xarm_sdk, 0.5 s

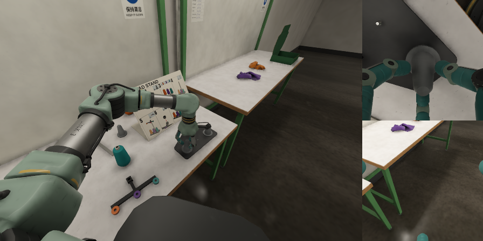R 461 -472 356, 94 -3 -34, -20 -86 -47, 142, tips 0 -82 147, 71 41 147, -71 41 147. L 544 103 64, 0 0 -100, -74 -68 0, 35, tips 0 26 146, 22 -13 146, -22 -13 146. Base. Head 15 40. Camera 107 20 590, 73 20 -65, 26 -97 0
right.set_servo_cartesian([460.9, -472.0, 356.1, -126.1, -54.4, -61.4])
right.set_gripper_position(850)
right.move_thumb(0.0, -81.9, 146.7)
right.move_index(70.7, 40.8, 146.7)
right.move_middle(-70.7, 40.8, 146.7)
left.set_servo_cartesian([543.8, 102.6, 63.6, -180.0, -0.3, -47.5])
left.set_gripper_position(212)
left.move_thumb(0.0, 26.1, 146.5)
left.move_index(22.3, -12.6, 146.1)
left.move_middle(-22.2, -12.6, 146.4)
base.move(0.0, 0.0, 0.0)
head.move(14.9, 40.3)

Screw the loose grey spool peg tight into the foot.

right.set_servo_cartesian([460.9, -472.1, 356.0, -126.1, -54.4, -61.4])
right.move_thumb(0.0, -81.8, 146.7)
left.set_servo_cartesian([543.9, 102.5, 63.6, -180.0, -0.3, -47.6])
left.set_gripper_position(138)
left.move_thumb(0.0, 17.9, 146.5)
left.move_index(17.5, -9.8, 146.1)
left.move_middle(-16.2, -9.4, 146.5)
base.move(0.0, 0.1, 0.0)
